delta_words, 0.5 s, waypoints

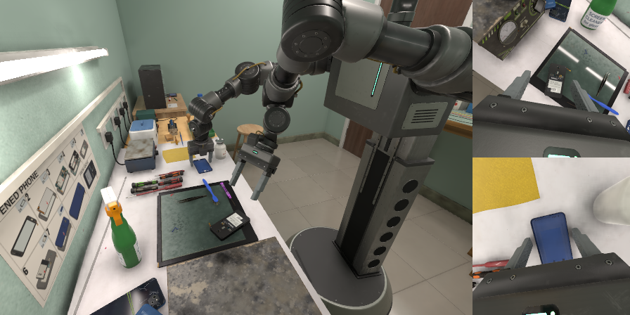R -170 504 890, -11 96 25, 91 0 41, 79. L 20 366 491, -43 81 -39, -67 0 74, 79. Camera 521, 0 48 88, 100 0 0

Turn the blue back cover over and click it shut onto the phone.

R down 2 close 3 L right 0 tipaway 0
